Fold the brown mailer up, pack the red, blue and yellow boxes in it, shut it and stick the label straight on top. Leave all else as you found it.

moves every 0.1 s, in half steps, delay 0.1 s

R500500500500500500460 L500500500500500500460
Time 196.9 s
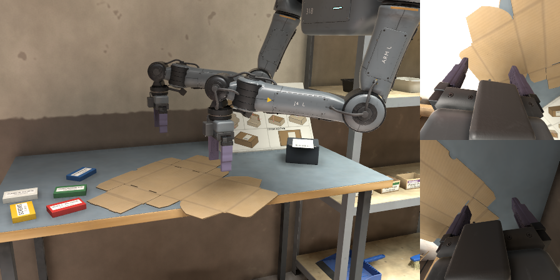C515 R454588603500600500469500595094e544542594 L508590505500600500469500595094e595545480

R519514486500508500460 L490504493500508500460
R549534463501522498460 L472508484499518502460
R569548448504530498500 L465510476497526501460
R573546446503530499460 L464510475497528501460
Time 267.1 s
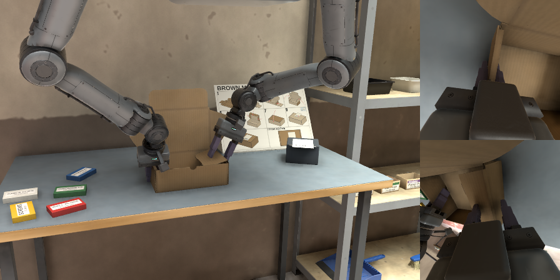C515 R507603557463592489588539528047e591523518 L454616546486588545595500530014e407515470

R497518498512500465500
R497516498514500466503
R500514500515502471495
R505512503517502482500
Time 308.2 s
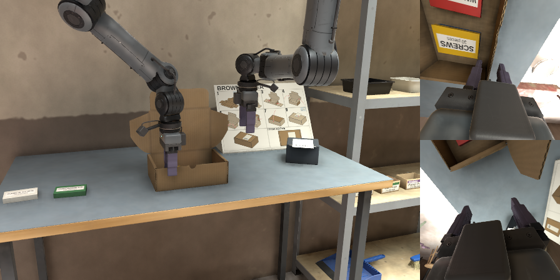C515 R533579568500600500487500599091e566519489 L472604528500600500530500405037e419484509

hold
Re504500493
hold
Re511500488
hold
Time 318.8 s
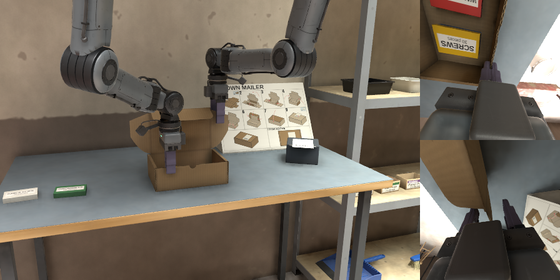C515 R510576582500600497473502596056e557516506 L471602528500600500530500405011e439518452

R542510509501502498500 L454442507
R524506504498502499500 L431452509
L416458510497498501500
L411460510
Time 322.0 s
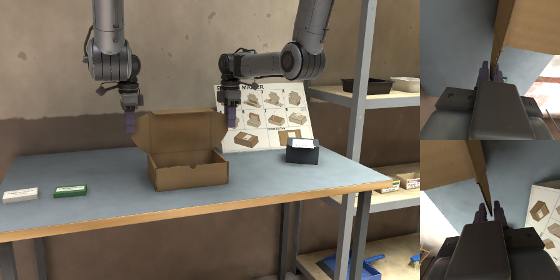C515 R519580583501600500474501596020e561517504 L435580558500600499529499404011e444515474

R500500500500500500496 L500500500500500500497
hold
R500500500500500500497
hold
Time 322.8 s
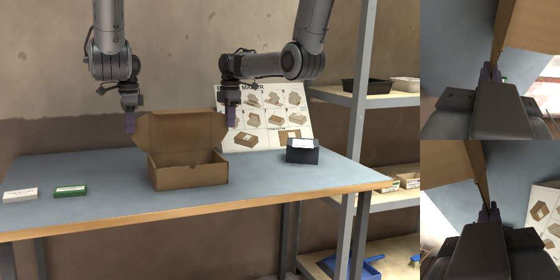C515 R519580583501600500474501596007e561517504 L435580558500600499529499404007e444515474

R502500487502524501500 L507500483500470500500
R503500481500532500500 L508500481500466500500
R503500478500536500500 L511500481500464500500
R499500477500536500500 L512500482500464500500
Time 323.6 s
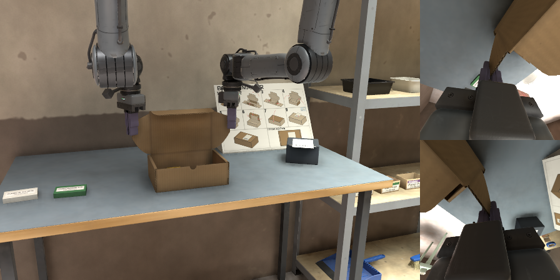C515 R520580576500600500518500598007e564519497 L439580551500600500570500428007e449518465

R486500478501536503500 L524500490501466498500
R485500480503534507500 L523500491507468497500
R486500481505532511500 L520500492511466495500
R486500481507532512500 L520500492512466493500
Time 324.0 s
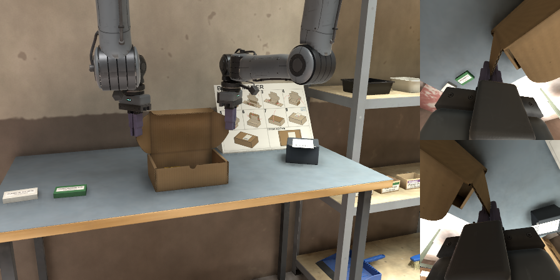C515 R519580571498600501544500590007e565519493 L443579548501600502586500450007e451519460

R485500483508534513500 L521500495514468493500
R484498484508534513500e486500459 L522500496516468494500
R484498484509532511500e485498461 L522500496515468496500
R483500486512530511500 L521500497517468497500
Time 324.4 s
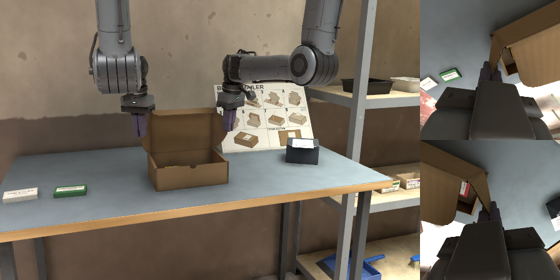C515 R516580567490599508566500575007e563519484 L447580546503599512597500474007e453519451

R483500486514532512500 L523502499518470498500
R482502483517532511500 L522504496520470499500
R481502485517530511500 L521504497522470500500
R482502488517530511500 L522504500522470500500
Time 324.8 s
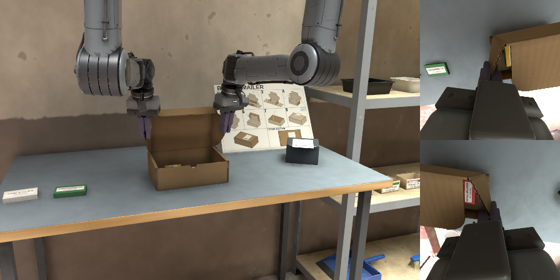C515 R513580564487597521582499557007e562518475 L451580545499597525600501498007e447519442

R482504488518530510500 L522504500519470501500
R484506484519528508500e496490459 L522508496521472502500
R485512483520526509500e510492463 L520514492522474503500
R487516479524522511500e513488456 L521520487525478502500
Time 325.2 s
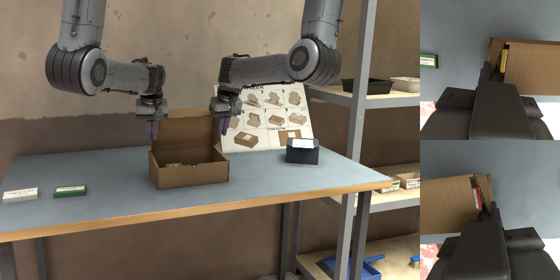C515 R510581561487592536593499536007e559516466 L455581545491592538598501522007e436517438

R485520475528518512500e522488457 L525522485530482506500
R486524474531512511500e537492470 L522526481532490510500
R488526475534504511500e537494477 L522528486534496511500
R490526479536498508500 L518530488534500514500
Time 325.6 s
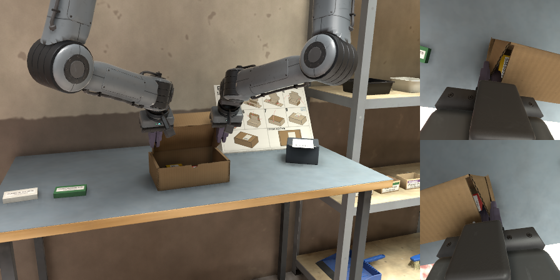C515 R510586557485581556597503522007e566514457 L457586541482581555594497535007e430515436

R491528482535496505500 L515530488532504517500
R492530483534492504500 L510536485531508519500
R498532482532490500500 L503538481526508518500
R502518489520494499500 L500526486513504513500
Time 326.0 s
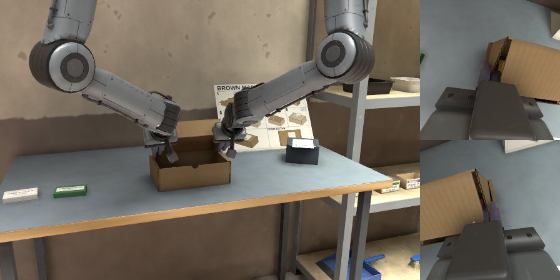C515 R510592555477563575596503527007e573513455 L459591539478562575595496531007e432515434

L498514496503500507500
L497510498
hold
L497510498494498501512
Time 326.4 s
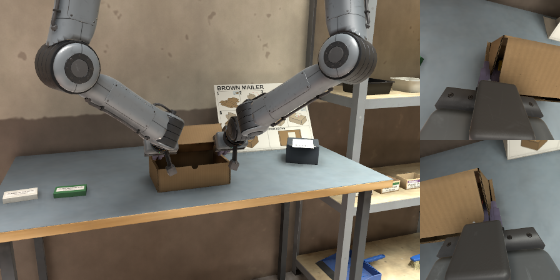C515 R510594554475555580596500529007e574513456 L459593538477555580596499528007e434516434

hold
hold
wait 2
L501502503
L502498497
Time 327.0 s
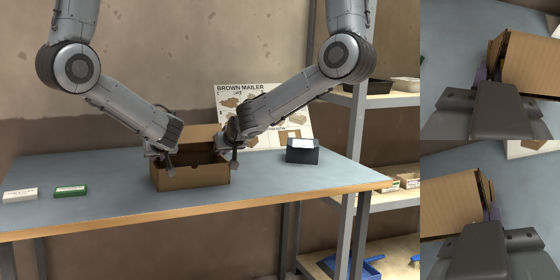C515 R510594553476556579596500529007e574513456 L459594537476556580596500529019e434516434

L507492476500500500500
L514488454
L519484443
L514484447
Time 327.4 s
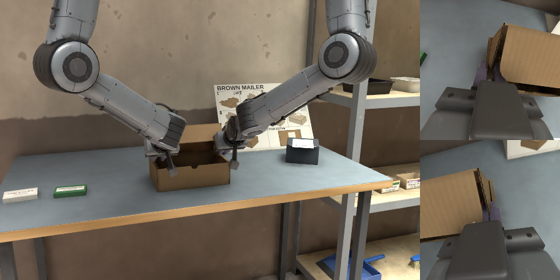C515 R510594553476556579596500529007e574513456 L461593532476556579596500529019e434515430

L489488456
L464490468499500502500
L450486485491506506500e446480490
L452482499483512510500e437478501
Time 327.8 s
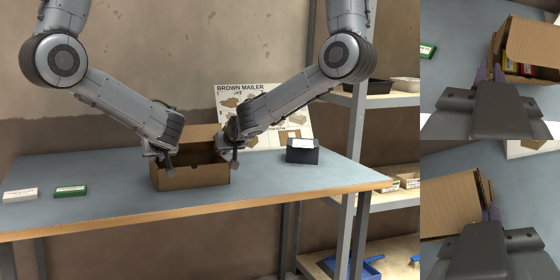C515 R511594553476556579596500529007e574513456 L459590523476556579596500529019e431512423

L458478508478516514500
R500502500 L468478508474518516540
L477476509473520518540
L482472512473522515540
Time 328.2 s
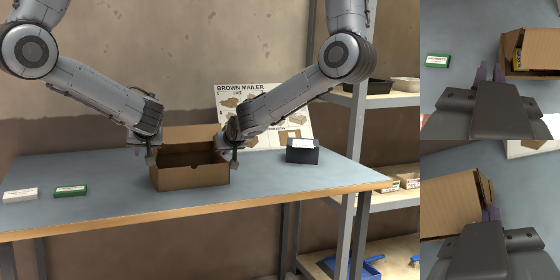C515 R510594553476556579596500529007e574513456 L450585523478566572598514517019e418508424

L488468514474524514540
L491468513474524514540
L497470512474524514540
L500468514475524512527
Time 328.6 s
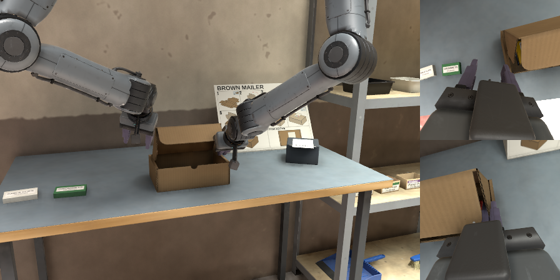C515 R511594553476556579596500529007e574513456 L447578526482577561596527495063e409504427

L503468517474526509500
L508470517474526509500
L512472518476526508500
L520476516476528508500
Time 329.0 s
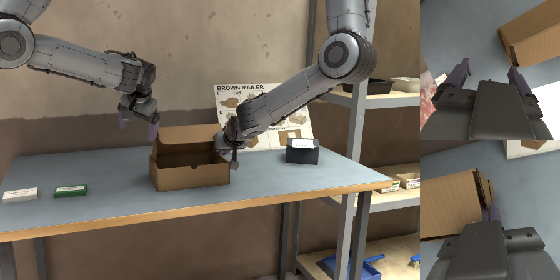C515 R510594553476556579596500529007e574513456 L448571529485587548590532470090e405503432

L526484515474528506500
L529488515475528505500
L533494512476530503500
L533496512476530503500
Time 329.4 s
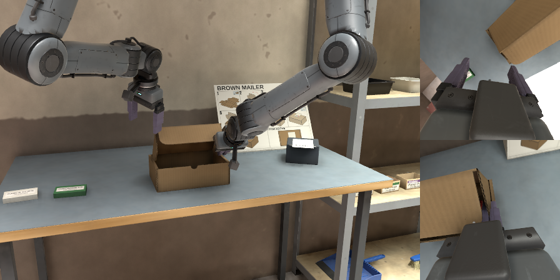C515 R511594553476556579596500529007e574513456 L453567533490594533580528446090e422512432

L534496514477530501500
L534496514478530500500
L533496512478530500500
L532496514478532500500
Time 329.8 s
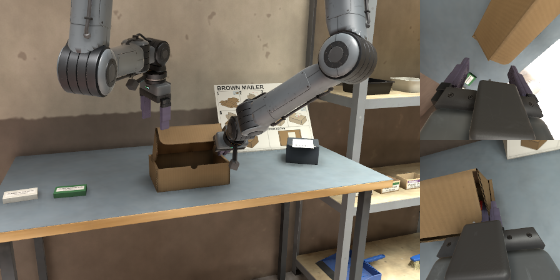C515 R511594553476556579596500529007e574513456 L460566536495598518564517425090e445518439

L533498515479532498500
L534498514479530495500
L534498514480530494500
L534504514482528495500
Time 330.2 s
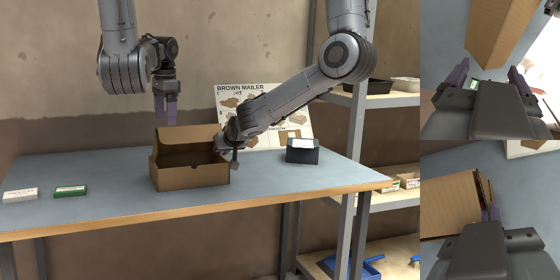C515 R511594553476556579596500529007e574513456 L468566539500600503544503410090e460519450

L533522512489516498500
L529540510
L517550504
L505548503500500500500
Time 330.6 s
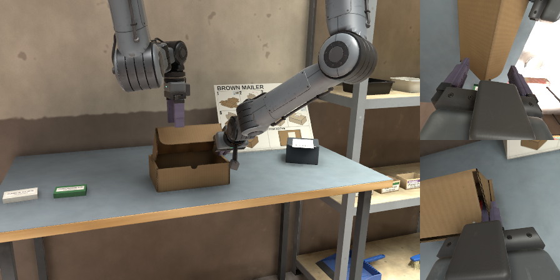C515 R511594553476556579596500529007e574513456 L475570542502600494531494405090e463518458

L500530500
L498508499
hold
hold
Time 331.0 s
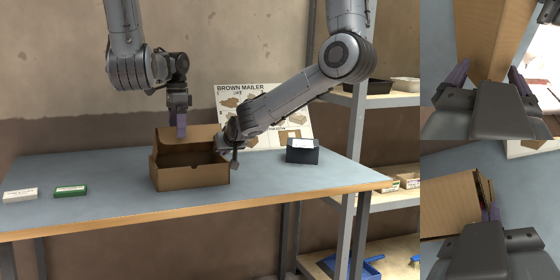C515 R511594553476556579596500529007e574513456 L476577542502600494531494405090e460518459

L497512508514502505487
L494522513526502508460
L492518509528502509460
R497500501500500500511 L497510508526500508460
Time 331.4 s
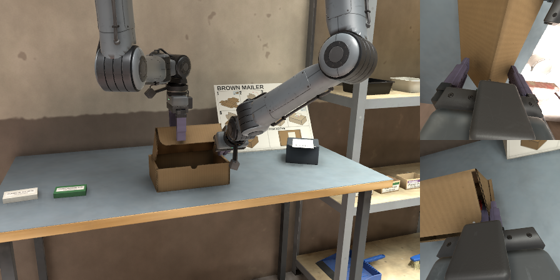C515 R511594553476556579596500529007e574513456 L475579544498600504530504405085e452519457

R500500500 L499506509524500507500
R501498496 L497508508519500503500
R506492477 L498508503511500502500
R515484457
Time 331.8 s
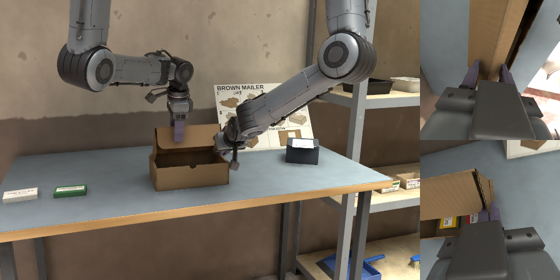C515 R511594553476556579596500529007e574513456 L475580546493597522529522407046e435517456

R523482445
R524484451 L502506497502498501500
R531488473 L504514493512500503500
R544492491 L507524486524500507500e415470525
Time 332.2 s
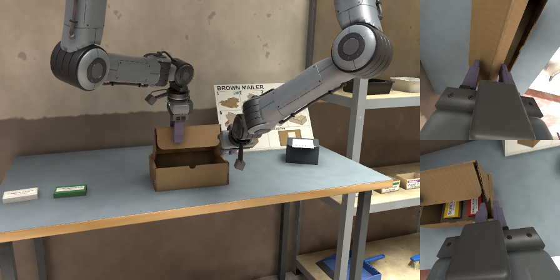C515 R515591543476556579596500529018e579509448 L475581545492597523529525408046e432516457

R557484483 L507530483530500509500e417462540
R566474463 L506534480532500510500e442466550
R569472452501498491500 L503526485524500507500e473480540
R565472454506494477536 L500512493
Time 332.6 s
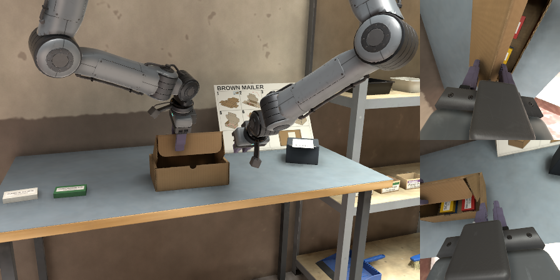C515 R526587538476556579596500529018e590504442 L476586542486589544527546415046e416509466

R557474462507492471500
R556478470507492471500
R556486492507492471500
R553494514506492470500 L498502499
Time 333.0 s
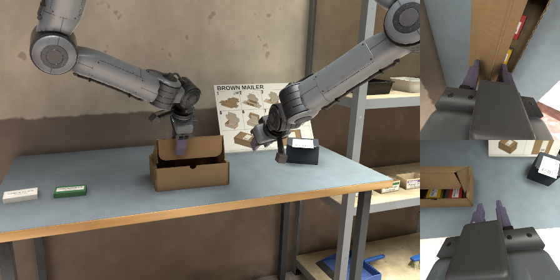C515 R540581529482557580592480534036e600496436 L476588541485587548526550417046e415508468

R551504535504492469500 L498502499
R547510551504492469500
R544514559505490467500
R543516561504490466500
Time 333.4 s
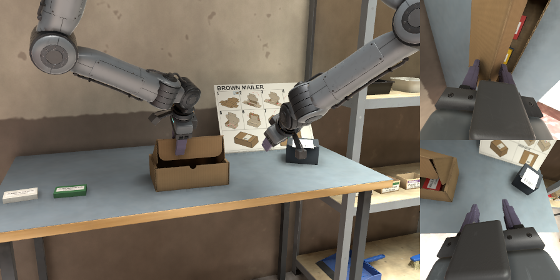C515 R552581536490557582582458539054e604496440 L476588541485587548526550417046e415508468

R543516561502490465500
R541514561502490465500
R541514561499492466500
R543514561499492466500
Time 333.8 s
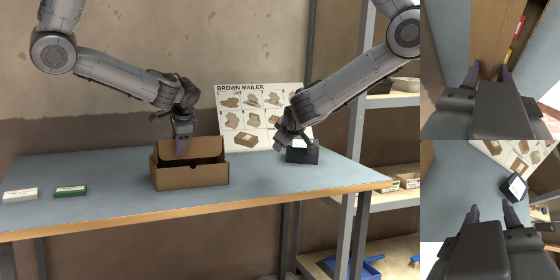C515 R561585550499556583565437544054e605502449 L476588541485587548526550417046e415508468

R543514561499490466500
R543516558499490466500
R542516560496492466500
R542514560496492466500
